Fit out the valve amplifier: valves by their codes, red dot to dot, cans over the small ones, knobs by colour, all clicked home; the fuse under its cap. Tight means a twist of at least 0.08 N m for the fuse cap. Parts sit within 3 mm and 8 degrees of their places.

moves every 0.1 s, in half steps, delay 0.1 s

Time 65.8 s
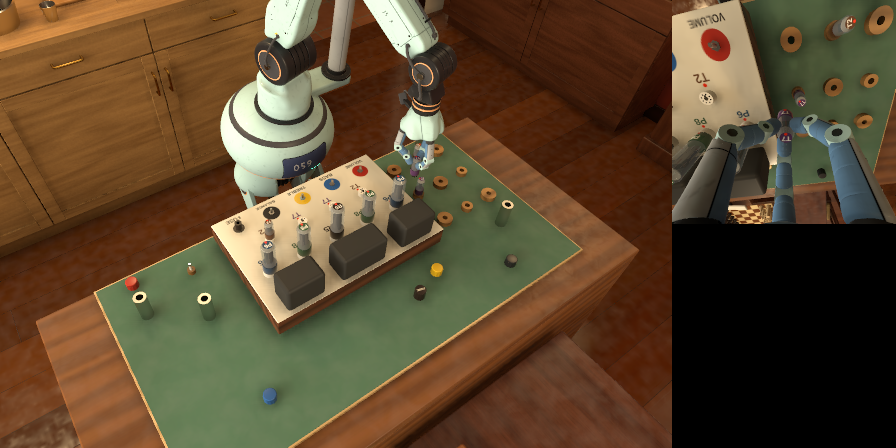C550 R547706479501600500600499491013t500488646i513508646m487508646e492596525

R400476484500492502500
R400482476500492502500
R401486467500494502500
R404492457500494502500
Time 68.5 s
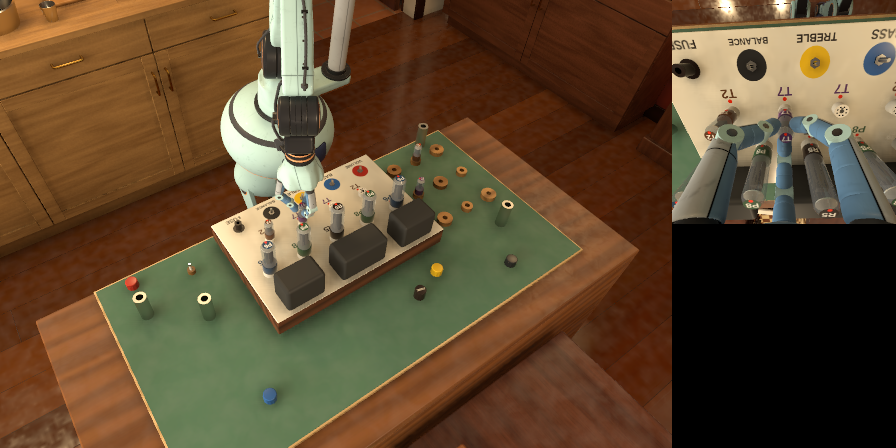C550 R484712445499600500600501504013t500488646i514508645m487508646e480598514

R500526500500500500500t500527482i467481473m533480472
R500526500t500529479i464479469m535479468
R500524500t500531478i462478466m537478465
Rt500532476i462478464m538477463
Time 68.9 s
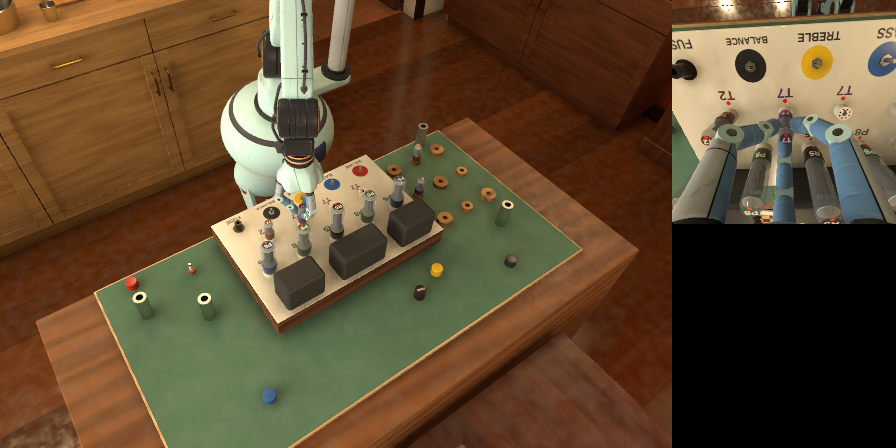C550 R484714445500600499600500504012t500488645i514508645m488508645e480598513

hold
R500522500
R500510500
R500498500
R500496500
Rt500530479i463478467m536478466
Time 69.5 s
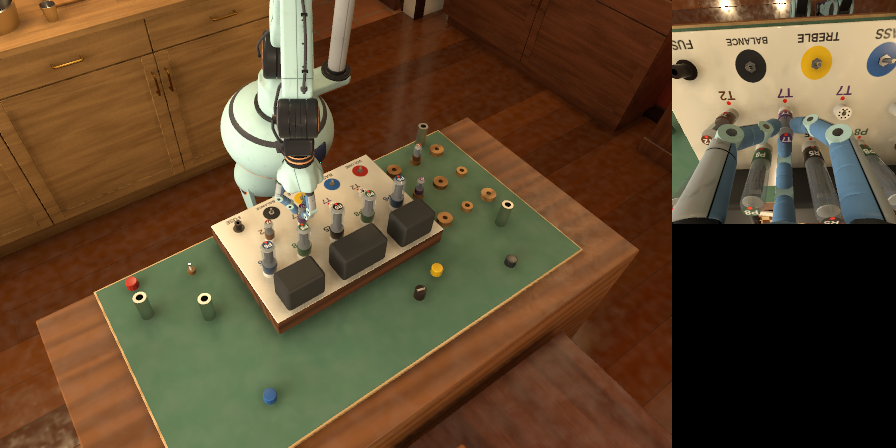C550 R484714445499600500600501504012t500488645i514508645m488508645e480598514

Rt500527482i466480472m534480471
Rt500528481i465480471m534480470
Rt500520488i474485482m526485482
R500500500t500507496i490494495m510494495
Rt500499500i501500500m499500500
R500502500t500497500i502501500m498501500
R500502500t500496500i503502500m496502500
Rt500485500i511507500m488507500
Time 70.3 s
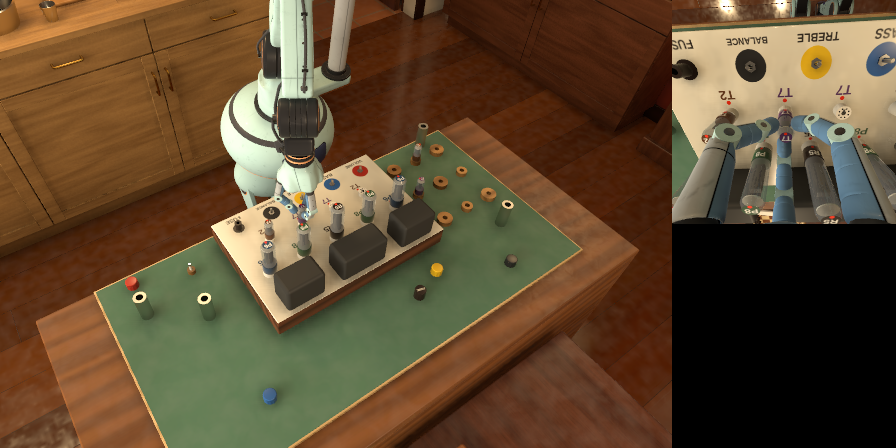C550 R484713445499600500600501504018t500485646i516509646m485509646e480598514

R500496500i512507500m488507500
R500476500t500490501i507504501m492504501
R504456504500496500500
R522444520500488500500
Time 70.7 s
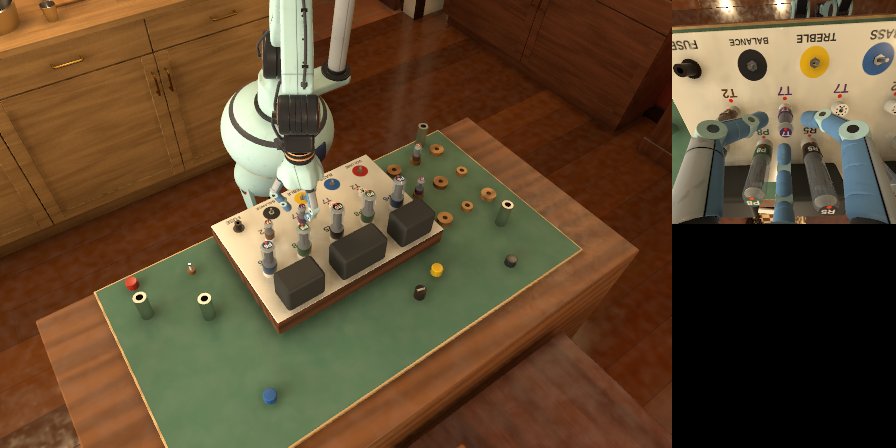C550 R484710445499600500600501505044t500471646i526515646m474515646e479597515

R541446541500478500500
R557470558500472500500
R567498567502472500500
R573514567502472500500
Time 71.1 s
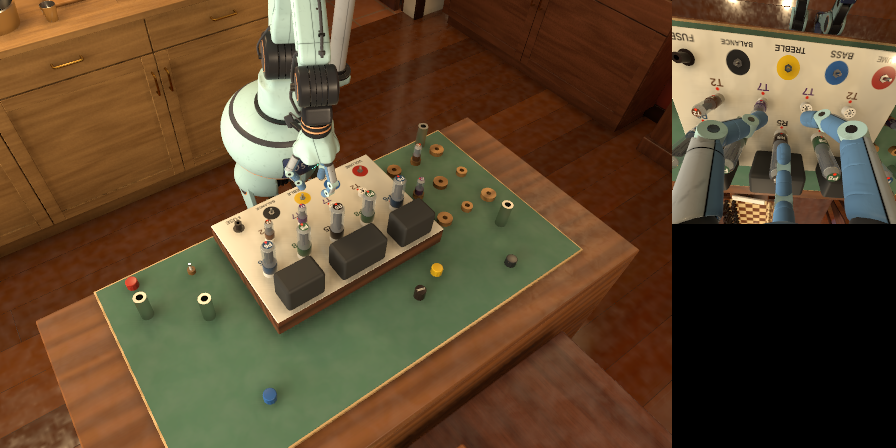C550 R494701455499600499598501521044t500470647i526515647m474515647e479594526

R575520564500472498500
R581522560500472498500
R584522556502474498500
R588522549502474498500
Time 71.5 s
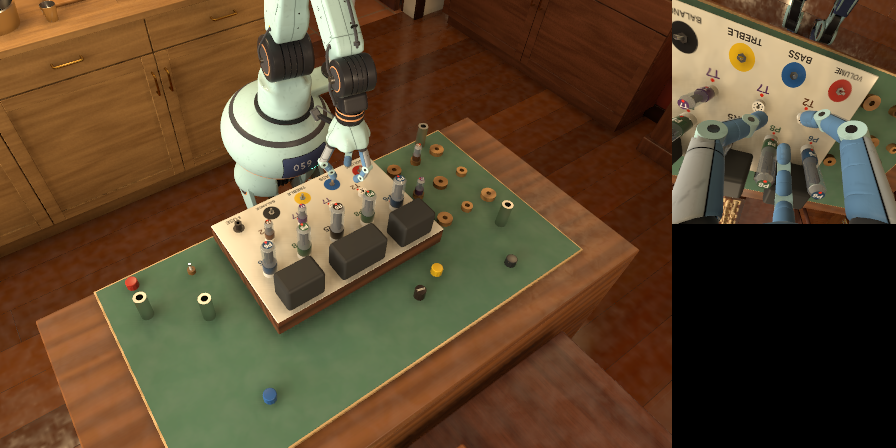C550 R510706469499600499591501541044t500470647i526515647m474515647e480592532

R590522543502472498500
R593522537502472498500
R597522531500472498500
R598522523500472498500
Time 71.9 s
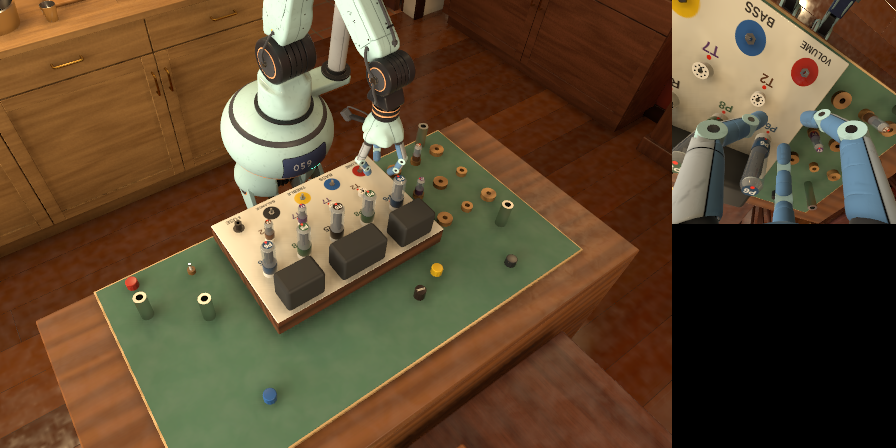C550 R530710478499600499581501559044t500470647i526515647m474515647e484594529

R596522519502474498500
R588524517502476498500
R575524514500480498500
R551524508500488498500
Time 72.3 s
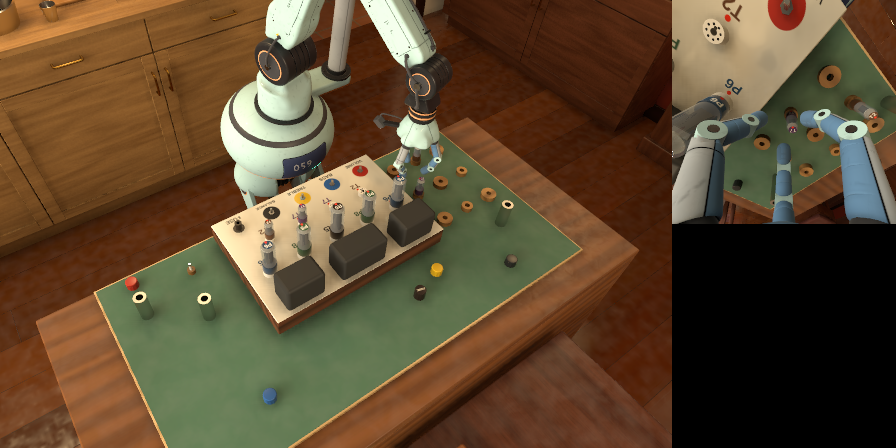C550 R550715482499600500568501574044t500470647i526515647m474515647e495598523

R528520504
R510512501
R502504500
hold
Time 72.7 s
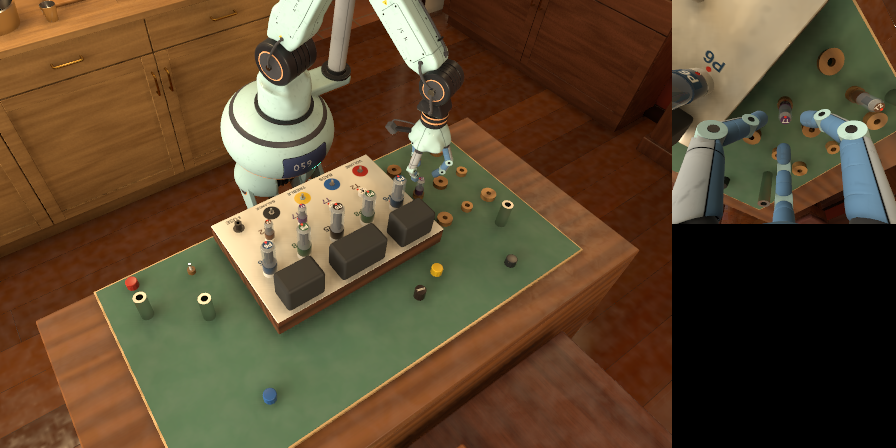C550 R556718483500600500565500576044t500470647i526515647m474515647e501600521

hold
hold
R500524500t500512500i489494500m511494500
R500544500
R500546500t500513500i489493500m512494500
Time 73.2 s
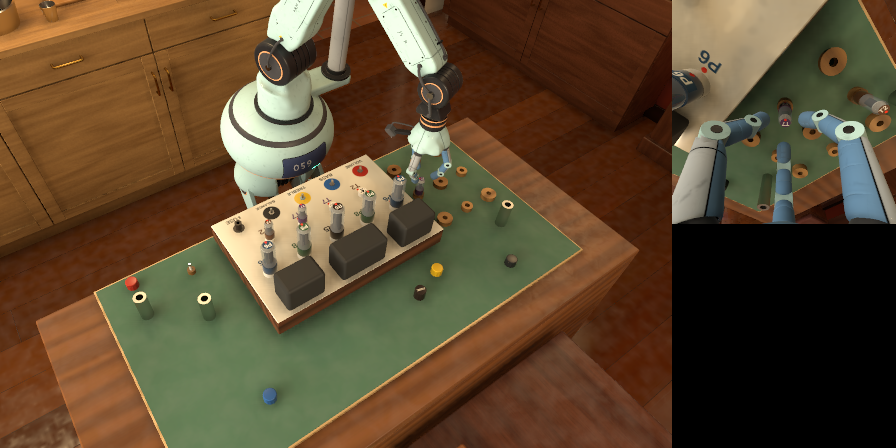C550 R555722483500600500565500576033t500476647i521512647m478512647e501601520

R500532500t500505498i494496497m507496497
R498518500t500516492i480488488m520488488
R498506500500498500500t500526484i468482475m532482475
Rt500532477i462478464m538478464
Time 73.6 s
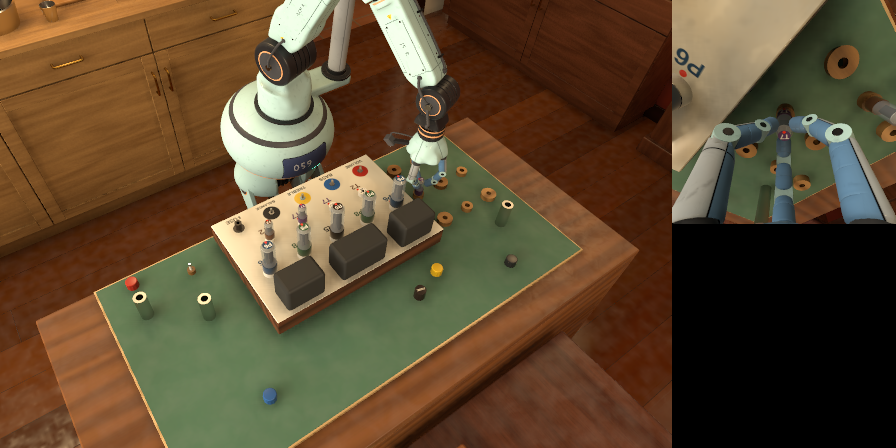C550 R556728483500600500565500576014t500485645i513507645m487507645e505603517

R500500500t500532477i462478464m538478464
hold
R500496500
R500476500500504500500
R494454498500510500500
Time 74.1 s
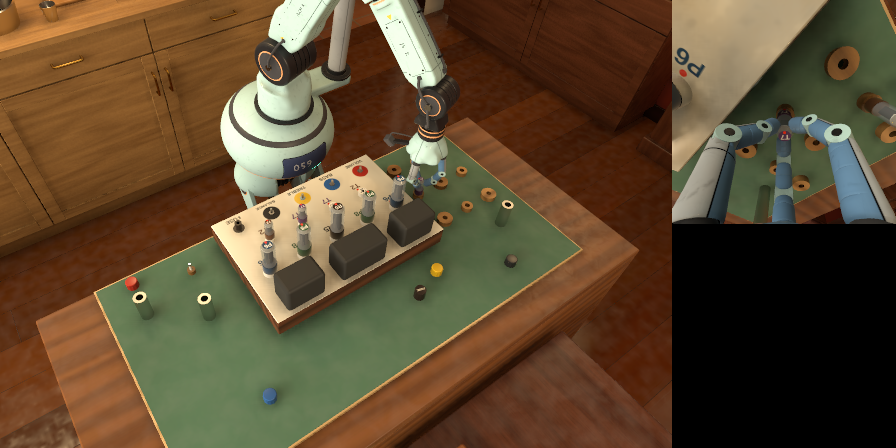C550 R556727483500600500564500576012t500487645i513507645m488507645e505603518

R473436494500520500500
R453426488500528500500
R433434485500532502500
R418450480500534502500
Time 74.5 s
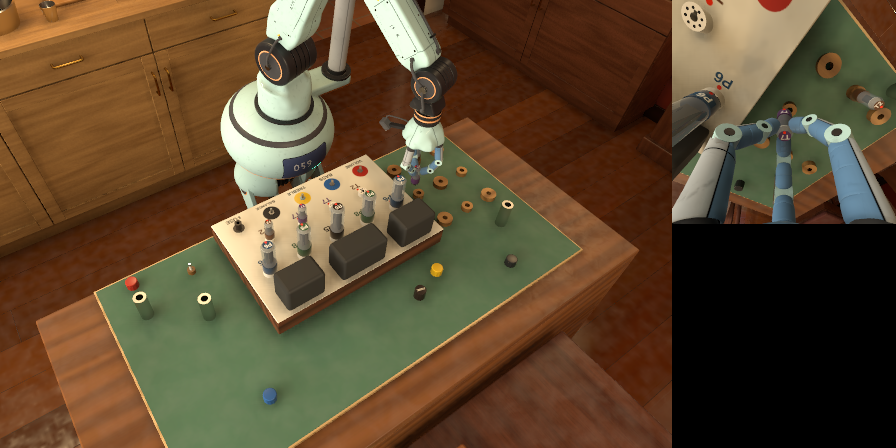C550 R550714482501600500575500566012t500487645i513507645m488507645e495598523

R412462475500534502500
R407468469500534502500
R405478461500536502500t500530479i461476462m539484465
R408486455500536502500t500527481i463472461m540493468
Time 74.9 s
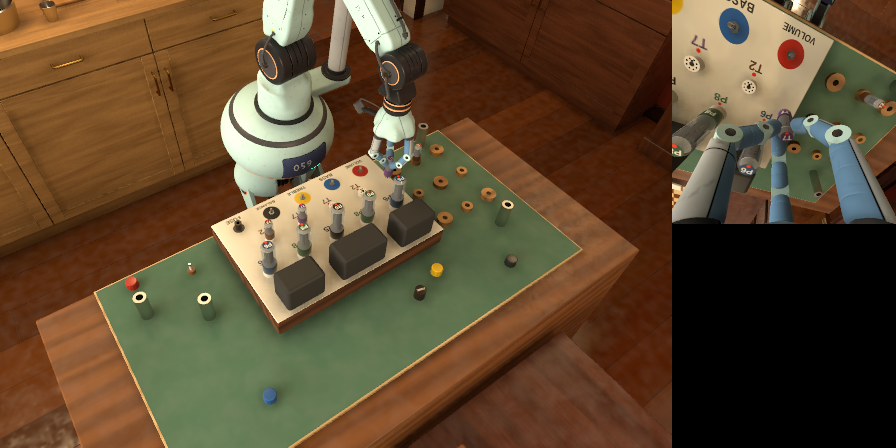C550 R531705476500600500589500545011t500490643i511512645m486497643e483593530

R414496446500534502500i474467467m535495473
R417504442500534502500t500511493i487478483m529497479
R424512444500532502500t500508496i497483494m526500484
R436516453498526502500t500487509i519497513m502514506
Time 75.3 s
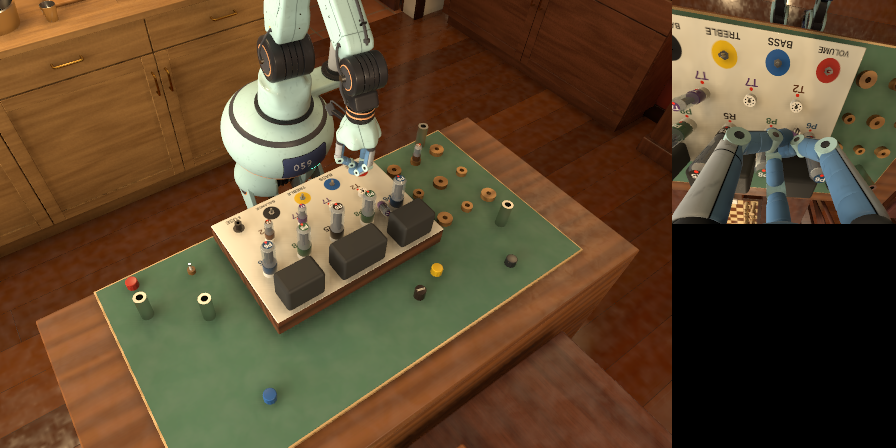C550 R512703465500600500598500520005t500503636i486507631m493489638e481593531

R464512473498514502500t500484509i522504514m494512506
R489504491t500485509
hold
R500500500500500500500i509497503m503508501
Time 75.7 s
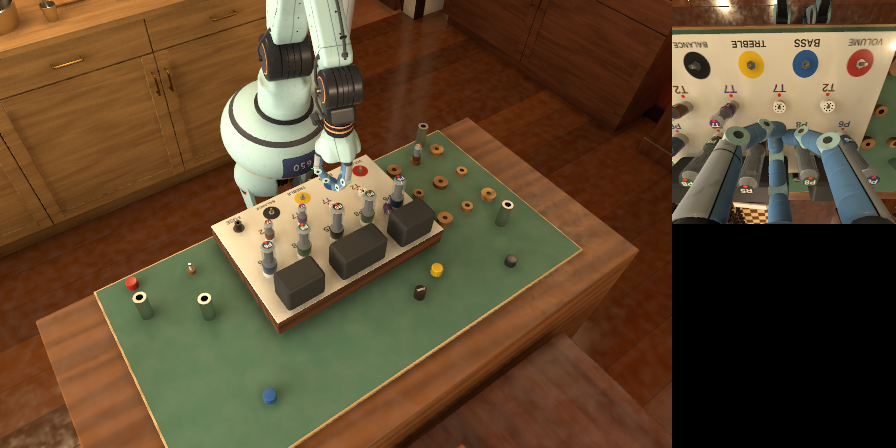C550 R503705459500600500600500508005t500491645i502509644m487498646e481594527

Rt500499500i505496501
R500496500t500496499i506499500m498506500
R500478500t500484500i515507500m487509500
R500456500
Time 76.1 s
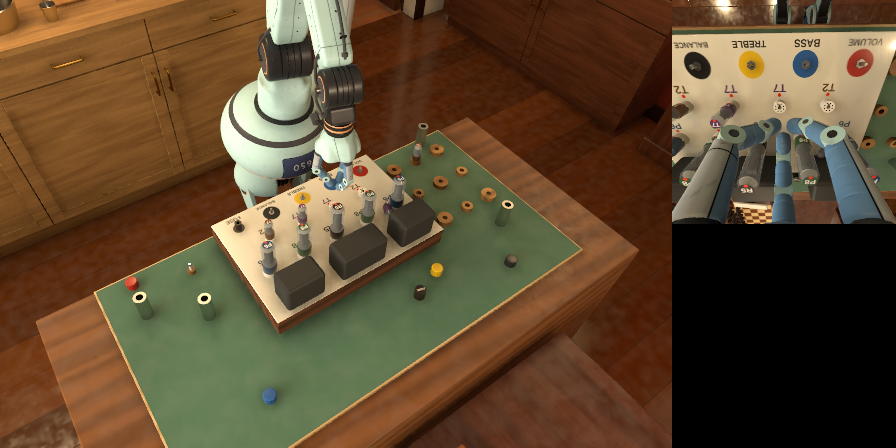C550 R503705459500600500600500508010t500487647i511507646m489506647e481594527

R500432500
R504416498500504500500
R521426486500520500500
R542448473500538500500
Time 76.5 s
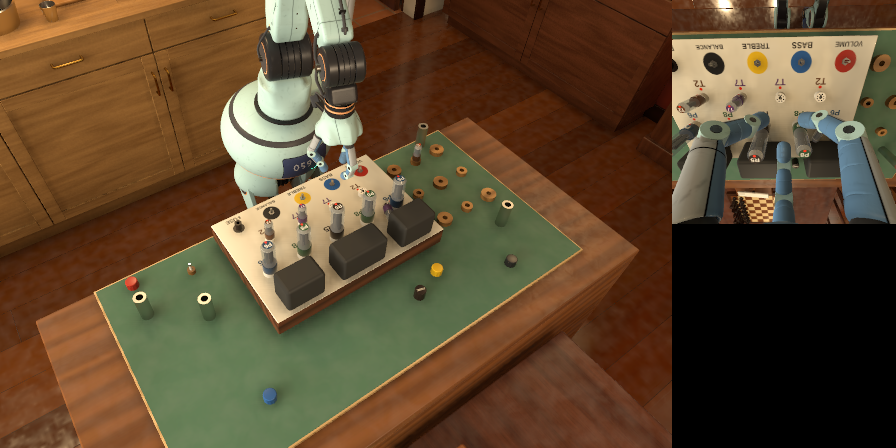C550 R503691459500600500600500506039t500472647i524514646m476514647e478592534

R563480461502554500500
R577512460502562500500
R580538476500566500500
R576554494498566500500
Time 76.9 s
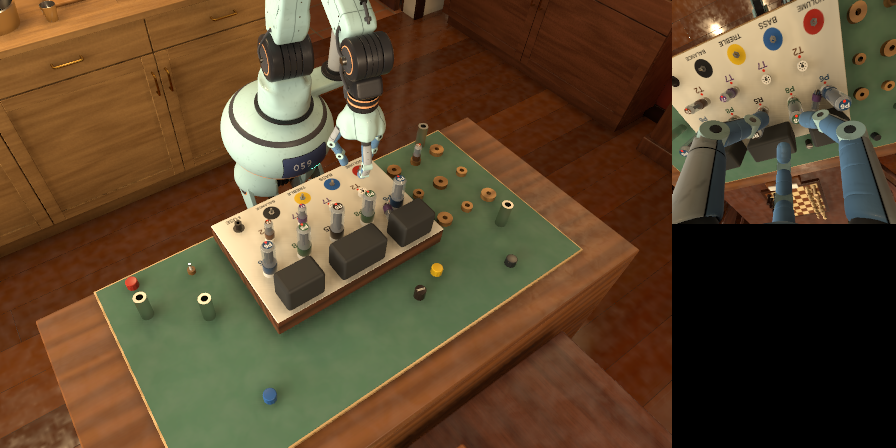C550 R516686452499600500595501470040t500472647i524514646m476514647e482594526

R565566505498564500500
R553574508500560498500
R533572506500540498500
R514566503500520498500
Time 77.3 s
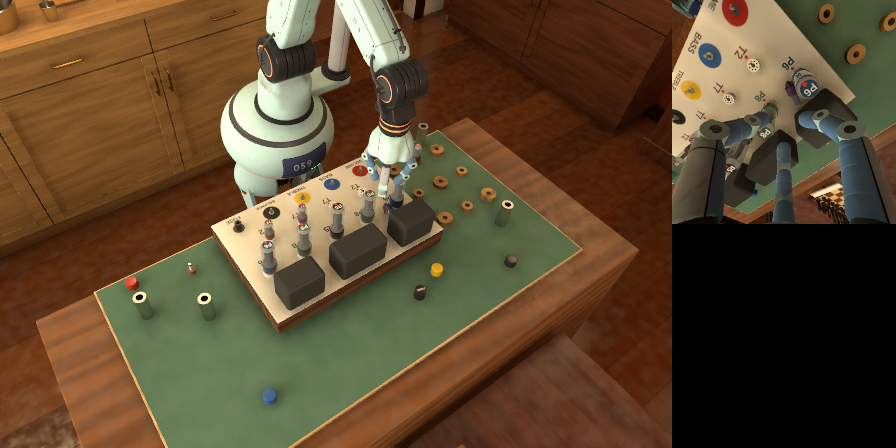C550 R530699452499600500570501429040t500472647i525514647m476514647e490598517

R504550502
R500532502
R500516500498500500500
hold
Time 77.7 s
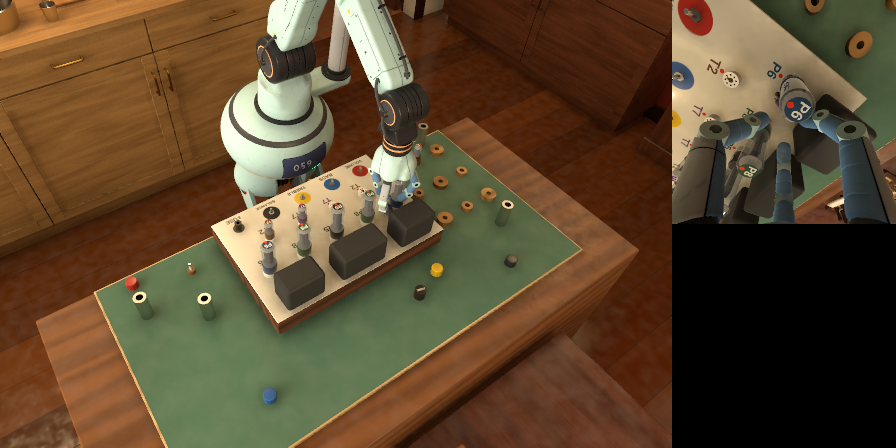C550 R532711452500600500564501423040t500472647i525514647m476514647e493601513

R500500500500500500500
hold
hold
R498520500
R498538500502500498500
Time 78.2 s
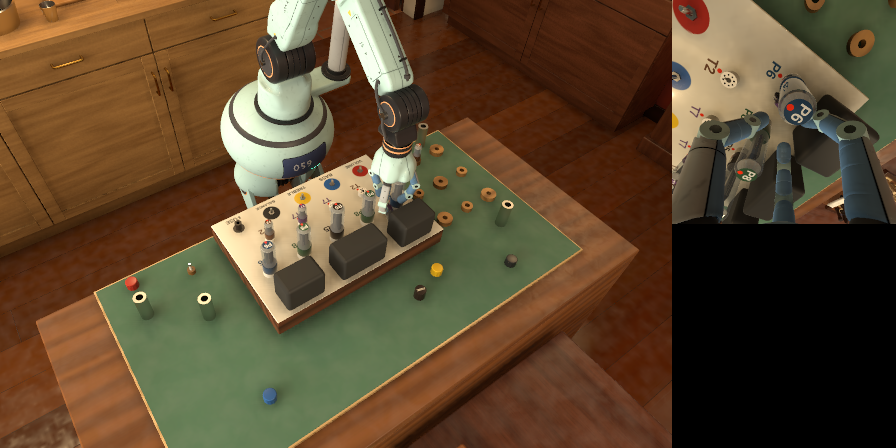C550 R532712452500600500564500423040t500472647i525514647m476514647e493601513

R500540500
R500536500
R500530500
R500520500
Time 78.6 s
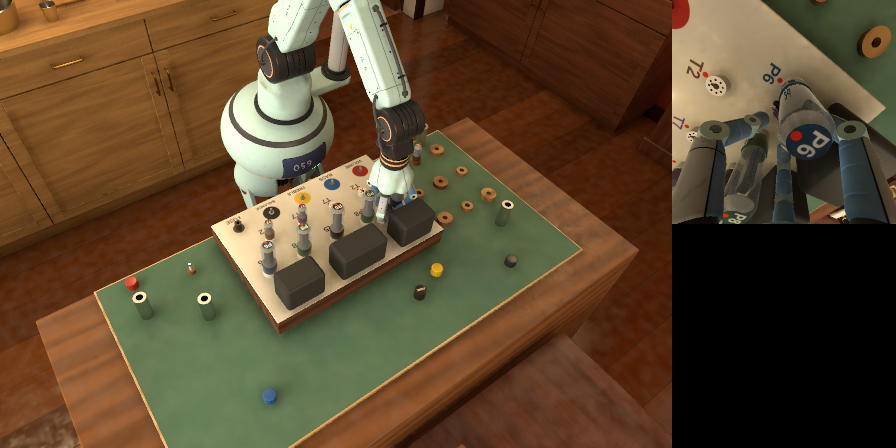C550 R532720452500600501564500423040t500472647i525514647m476514647e495603509

R500512500
R500508500
R500506500
R500502500
